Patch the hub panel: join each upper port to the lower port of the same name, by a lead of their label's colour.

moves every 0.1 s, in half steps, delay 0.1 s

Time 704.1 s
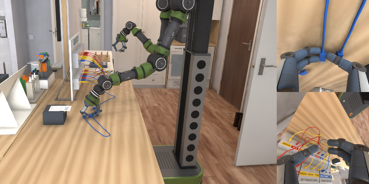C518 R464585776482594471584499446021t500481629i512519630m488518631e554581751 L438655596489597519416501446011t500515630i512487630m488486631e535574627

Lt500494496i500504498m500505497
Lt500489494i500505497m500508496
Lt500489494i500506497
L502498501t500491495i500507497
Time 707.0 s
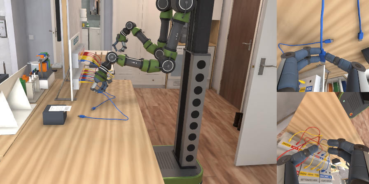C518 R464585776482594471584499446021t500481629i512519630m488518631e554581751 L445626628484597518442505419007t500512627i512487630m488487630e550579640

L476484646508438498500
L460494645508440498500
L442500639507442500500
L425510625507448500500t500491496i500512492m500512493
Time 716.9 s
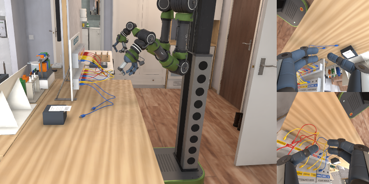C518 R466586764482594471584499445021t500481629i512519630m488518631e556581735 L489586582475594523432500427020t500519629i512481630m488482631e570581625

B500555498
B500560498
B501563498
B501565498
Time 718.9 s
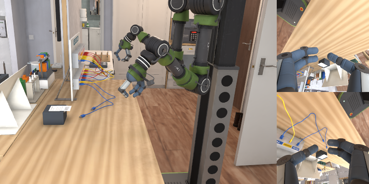C518 R477586680481594471583499444021t500481629i512519630m488518631e565581652 L496586497475594524431500428020t500519629i512481630m488482631e577581542

hold
hold
hold
hold
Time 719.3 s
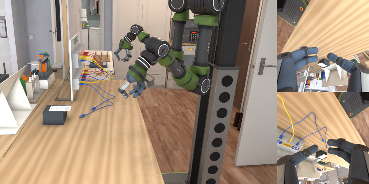C518 R477585679481594471583500444021t500481629i512519630m488518631e565581651 L496586496475594524431500428020t500519629i512481630m488482631e577581542

R490510482
R478522457
R462538430
R451548414503498499500
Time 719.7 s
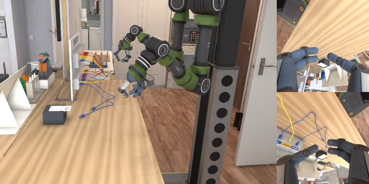C518 R475587677481594471583499444021t500481629i512519630m488518631e566581651 L496586497475594524431500428020t500519629i512481630m488482631e577581542

R442558398504498498500
R435562387
R431566382502498497500
R429568378502498497500
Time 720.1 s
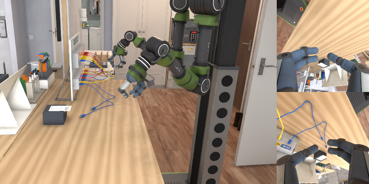C518 R465597659483595473583499444021t500481629i512519630m488518631e565581651 L496586497475594524431500428020t500519629i512481630m488482631e577581542

R430568376504498498500
R428568375504498498500
R430568376504496498500
R430568376505496496500
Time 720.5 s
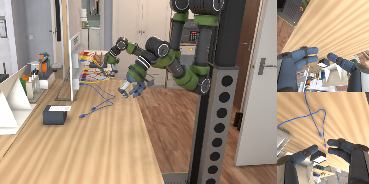C518 R455607642485596475584498445021t500481629i512519630m488518631e559581651 L496586497475594524431500428020t500519629i512481630m488482631e577581542

R430568376
R430568376503498495500
R430570376502498497500
R430570379504498498500
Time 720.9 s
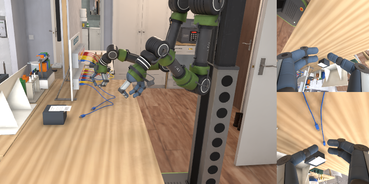C518 R443618623488597477585497447021t500481629i512519630m488518631e547579647 L496586496475594524431500428020t500519629i512481630m488482631e577581542

R433574383504498498500
R437576391
R450578408501498498500
R463578431
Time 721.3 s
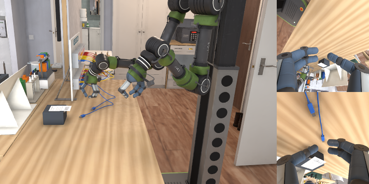C518 R431632602491597479585497447021t500481629i512519630m488518631e529572636 L496586496475594524431500428020t500519629i512481630m488482631e578581542

R478570460
R490556479
R497538493
R500524500
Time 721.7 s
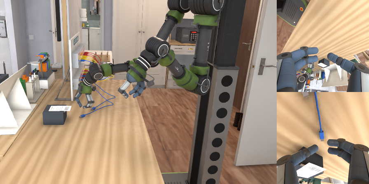C518 R427642594492597479585496448021t500481629i512519630m488518631e524569632 L496586496475594524431500428020t500519629i512481630m488482631e578581542

hold
hold
R502500501
hold
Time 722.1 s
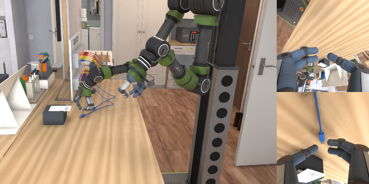C518 R426645594491597479585496448021t500481629i512519630m488518631e523568632 L496586496475594524431500428020t500519629i512481630m488482631e578581542

hold
R506520506
R506540509502500501500
R506550509
R506546506
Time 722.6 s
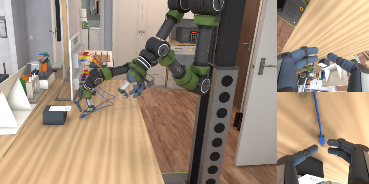C518 R427649595491597479585497448021t500481629i512519630m488518631e522568632 L496586496475594524431500428020t500519629i512481630m488482631e578581542

R505536503
R503526502
R502516501
R502510501
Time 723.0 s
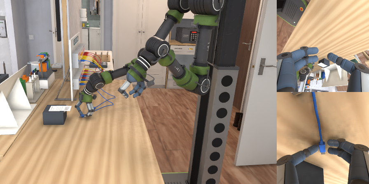C518 R427655595491597479585497448021t500481629i512519630m488518631e521567631 L496586496475594524431500428020t500519629i512481630m488482631e578581542

hold
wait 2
Rt500499501
Ri500500501
hold
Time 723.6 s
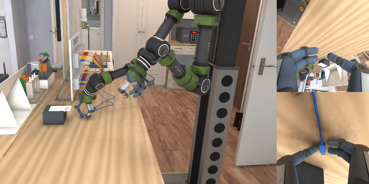C518 R427655595490597480585497448020t500481629i512518630m488518631e520566630 L496586496475594524431500428020t500519629i512481630m488482631e578581542

hold
Rt500504501i500496501m500495500
hold
R503506502t500504501i500495501m500495500
Rt500505500i500495500m500495500
Rt500499500i500495500m500500499
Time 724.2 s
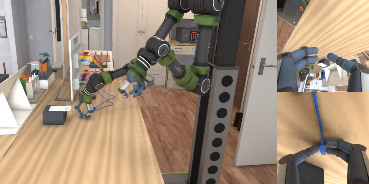C518 R427655595490597480585497448012t500485629i512515630m488514631e520566630 L496586496475594524431500428020t500519629i512481630m488482631e577581542

Rt500503498i500498499m500497498
Rt500507496i500496498m500494497
Rt500511494i500494497m500492496
R505500503
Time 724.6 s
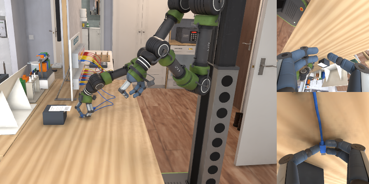C518 R427655595491597480585497448010t500486628i512513629m488513630e519566630 L496586496475594524431500428020t500519629i512481630m488482631e577581542

R505490503t500509495
R505480503
R503470502t500507497i500495498m500494497
R502464501t500505498m500495498
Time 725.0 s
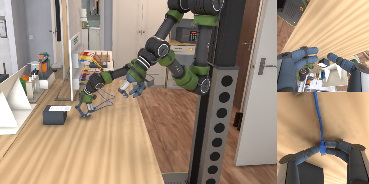C518 R427653595491597480585497448010t500487628i512514630m488513630e521567631 L496586496475594524431500428020t500519629i512481630m488482631e577581542

R502462501
R502464501t500506497
R502466501
R502472501
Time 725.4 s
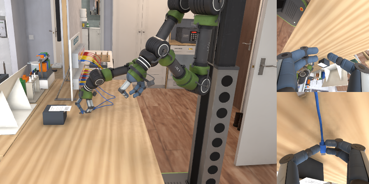C518 R427648595491597480585497448010t500486629i512513630m488513631e523568632 L496586496475594524431500428020t500519629i512481630m488482631e578581542

R502480501
R502486501
hold
hold
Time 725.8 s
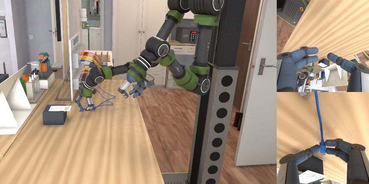C518 R427645595491597479585497448010t500486629i512513630m488513631e524569632 L496586496475594524431500428020t500519629i512481630m488482631e578581542

hold
hold
R508474510t500509495i500493497m500492496
R514448519500504500500t500511494i500492496m500491495
R524418530500508500500i500491496m500490495
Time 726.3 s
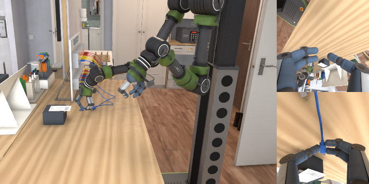C518 R428643596491597480585497448010t500487628i512513630m488513630e524569632 L496586496475594524431500428020t500519629i512481630m488482631e578581542

R529396540498514499500
R536382554499520497500t500512492i500490494m500489494
R538374570499526497500t500514491i500488493m500488493
R540376585499530497500t500515490i500487493m500487493
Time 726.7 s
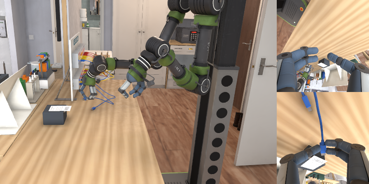C518 R432627602489597480581497441009t500487628i512513630m488513630e531573636 L496586496475594524431500428020t500519629i512481630m488482631e578581542

R539382601501534498500
R538394615501536498500
R534402624499538497500t500514491
R529412633498540499500
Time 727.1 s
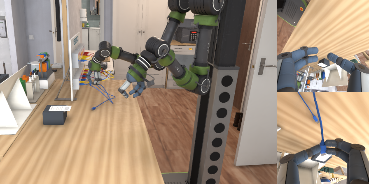C518 R438609618486597482569496427008t500488628i512513630m488513630e536575641 L496586496475594524431500428020t500519629i512481630m488482631e577581542

R522420640498540499500
R513432646501542498500
R501440650501542498500
R490450653501540498500
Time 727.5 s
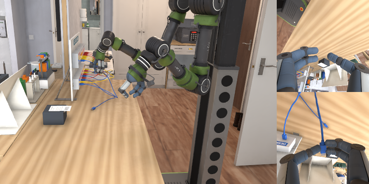C518 R440597640483597484551495414008t500487628i512513630m488513630e537576646 L496586496475594524431500428020t500519629i512481630m488482631e577581542

R481458655501538498500
R470470654501536498500t500512493i500488494
R458478651500534500500m500488494
R441488640500532500500t500510495i500490495m500490495
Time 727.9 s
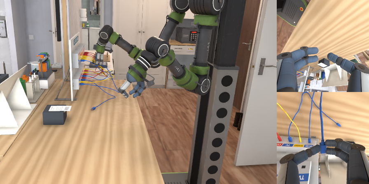C518 R437591664481597488532495405009t500487628i512513630m488513630e531574651 L496586496475594524431500428020t500519629i512481630m488482631e577581542

R428498627500528500500t500512494i500489494m500488494
R417506599500522500500t500513492i500487493m500487493
R414512571500516500500t500514491i500487492m500487492
R425514542
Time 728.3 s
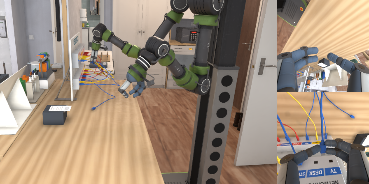C518 R423591685480598490517493402009t500487628i512513630m488513630e517567659 L496586497475594524431500428020t500519629i512481630m488482631e578581542

R441512521
R462510511
R478506505
R489502502t500511494i500489494m500489494
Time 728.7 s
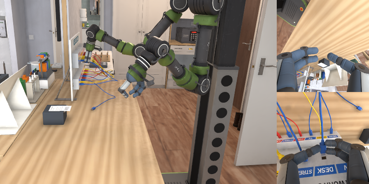C518 R415593687480598491515494401008t500487628i512513630m488513630e511563661 L496586497475594524431500428020t500519629i512481630m488482631e578581542

Rt500509495i500490494m500491495
hold
hold
hold
R496496495492498497500
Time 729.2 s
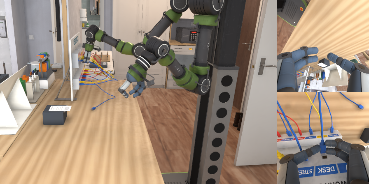C518 R414593688480597491515494401009t500487628i512513630m488513630e510562661 L496586497475594524431500428020t500519629i512481630m488482631e578581542

R491496492485496493500
R485496493485496493500
R484498495
R485498497
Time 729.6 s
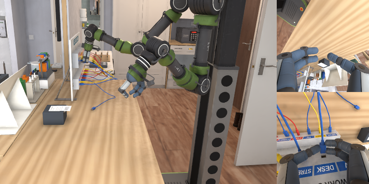C518 R413593687482597485516488402009t500487628i512513630m488513630e508560662 L496586497475594524431500428020t500519629i512481630m488482631e578581542

R485498497
R488496497
R489498498
R489498498t500511494i500489494m500489494
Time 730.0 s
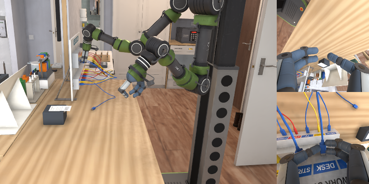C518 R410593686484597483517486402009t500487628i512513630m488513630e505558663 L496586497475594524431500428020t500519629i512481630m488482631e578581542

Rt500513493i500488493m500488494
Rt500514491i500487492m500487492
hold
Rt500514492
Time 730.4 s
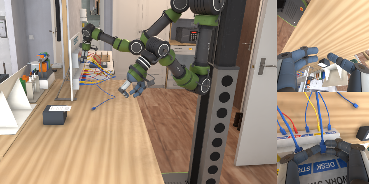C518 R409593686483597484517486402009t500487628i512513630m488513630e504557663 L496586497475594524431500428020t500519629i512481630m488482631e577581542

Rm500487493
hold
hold
R491498496t500516490i500484490m500485491
R483498496t500520486i500482488m500482489
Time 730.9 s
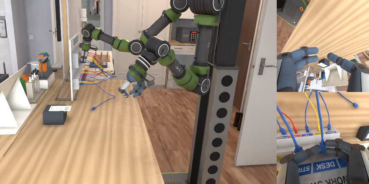C518 R409593686483597484517486402008t500487628i512513630m488513630e504557663 L496586497475594524431500428020t500519629i512481630m488482631e577581542

R476498497i500481487m500481488
R474498495t500520486
R478498498
Rt500521484i500482490m500481489
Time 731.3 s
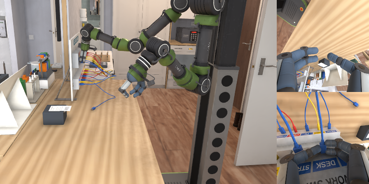C518 R408593686484597483516486402008t500488627i512513629m488513630e502555663 L496586497475594524431500428020t500519629i512481630m488482631e577581542

R491496499
R498496499
hold
hold
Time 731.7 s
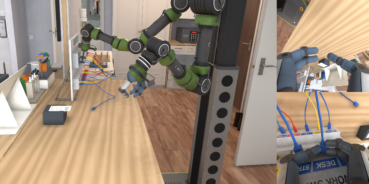C518 R408593686483597483517486402008t500488627i512513630m488513630e502555663 L496586497475594524431500428020t500519629i512481630m488482631e577581542

hold
hold
R497496498t500516488i500486492m500485492
Rt500506497i500495498m500494498
Rt500499500i500501500m500501500
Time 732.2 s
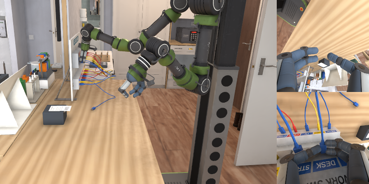C518 R408593686483597483517486402009t500487627i512514630m488513631e503556663 L496586497475594524431500428020t500519629i512481630m488482631e577581542

R497498498t500498500i500502500m500502500
Rt500497500i500503500m500503500
Rm500503500
Rt500498500i500502500
hold
R504494498m500503501
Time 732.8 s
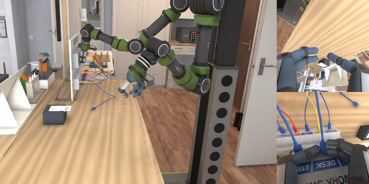C518 R408593686483597483517486402016t500483628i512517630m488515630e503556663 L496586497475594524431500428020t500519629i512481630m488482631e577581542

R518478502m500503501
R540460504t500501500m500503501
R572448503m500503501
R598446496500498500500t500499501m500501500
